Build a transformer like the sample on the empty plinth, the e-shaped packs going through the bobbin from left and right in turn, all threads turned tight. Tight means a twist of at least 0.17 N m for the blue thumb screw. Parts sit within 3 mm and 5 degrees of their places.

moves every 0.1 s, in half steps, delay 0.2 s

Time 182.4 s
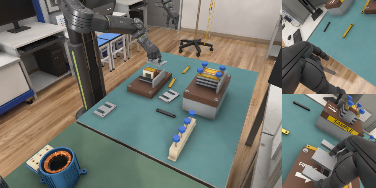C536 R512629498511599512574500433040t512503604i512573605m505538553r491536547l482535543e433563465 L547614590500600500441500581046t513501604i513420605m505463562r492466555l482468550e510554678

R424498415500486500500
R421498412500484500500
R430498423500486500500
R444500437500488500500
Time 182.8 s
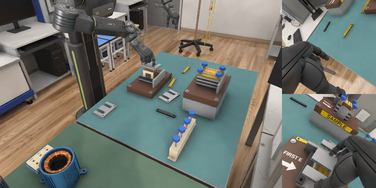C536 R503629487510599513579500438040t512503604i512573605m505538553r491536547l482535543e420561460 L547614590500600500441500581046t513501604i513420605m505463562r492466555l482468550e510554678

R456510453500492500500e446492494
R463524460499492501500
R469536466
R473542470499494501500
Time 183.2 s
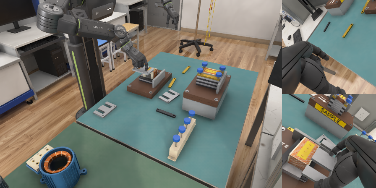C536 R494630477509599514583500444040t512503604i512573605m505538553r491536547l482535543e405560457 L547614590500600500441500581046t513501604i513420605m505463562r492466555l482468550e510554678

R482542479
R493540490500496500500
R504534499
R514528509
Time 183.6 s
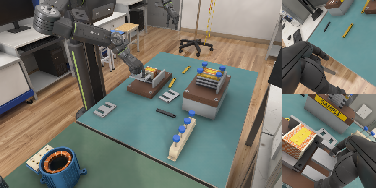C536 R490637472508599514584500446040t512503604i512573605m505538553r491536547l482535543e401561457 L547614590500600500441500581046t513501604i513420605m505463562r492466555l482468550e510554678

R515518510
hold
hold
hold
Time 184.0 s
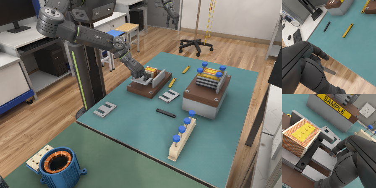C536 R492641473508599514585501447040t512503604i512573605m505538553r491536547l482535543e404564457 L547614590500600500441500581046t513501604i513420605m505463562r492466555l482468550e510554678

hold
R506498500500500497500
R511500500
R517500503
R516500507501500499500
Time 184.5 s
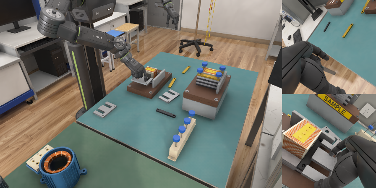C536 R493642473508599514585500447040t512503604i512573605m505538553r491536547l482535543e405564457 L547614590500600500441500581046t513501604i513420605m505463562r492466555l482468550e510554678

R514500511
R513498516
R511500520
R511500520
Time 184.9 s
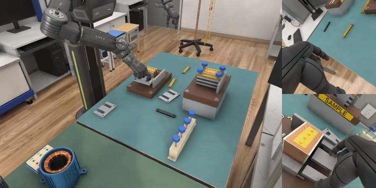C536 R496642474509599514585500447040t512503604i512573605m505538553r491536547l482535543e407565458 L547614590500600500441500581046t513501604i513420605m505463562r492466555l482468550e510554678

R511502523e524502504
R511502523
R510502521
R508502517
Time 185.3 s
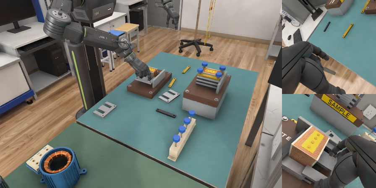C536 R498643477509599514585500447040t512503604i512573605m505538553r491536547l482535543e410566458 L547614590500600500441500581046t513501604i513420605m505463562r492466555l482468550e510554678

R506500511
hold
hold
hold
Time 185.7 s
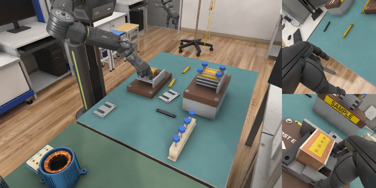C536 R500643480509599514585500447040t511503604i512573605m505538553r491536547l482535543e413566459 L547614590500600500441500581046t513501604i513420605m505463562r492466555l482468550e510554678

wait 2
R499500501t501520499i502480498
Rt501500500i500499500
Rt500499500i500501500
Rt500499500i500501500
Rt500499500i500502500
Rt500498500i500502500
Rt501497500i501505500m500499503r500499503l500500501
Rt501499500i501504500m500500505l500498505
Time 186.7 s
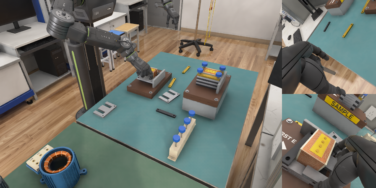C536 R500643480509599514585500447045t511500604i511576605m505538553r491536547l482535543e413566459 L547614590500600500441500581046t513501604i513420605m505463562r492466555l482468550e510554678

Ri501502500m500500505r500499506l500499504
Rm500500505l500500502
R497494500t500501500m500499504l501500501
R496486499501498499500m500499504r500500502l501500501
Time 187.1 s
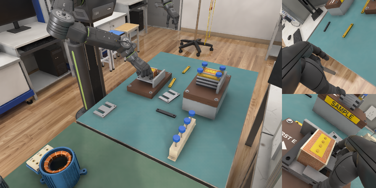C536 R500644480509599514585500447048t512498604i512580605m505538558r491534552l481533547e413567459 L547614590500600500441500581046t513501604i513420605m505463562r492466555l482468550e510554678

R496480496
R494478491l500500501
R492480480r500500501l500500501
R486484463499500499500l500500501
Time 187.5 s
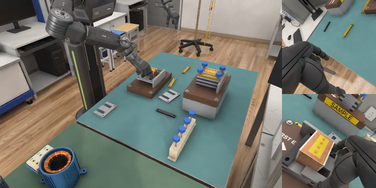C536 R499642480509598515585500448046t512499604i513579605m505536562r491534554l482534548e412566459 L547614590500600500441500581046t513501604i513420605m505463562r492466555l482468550e510554678

R482492450l500500501
R479500445r500499501
R481510452
R485524465
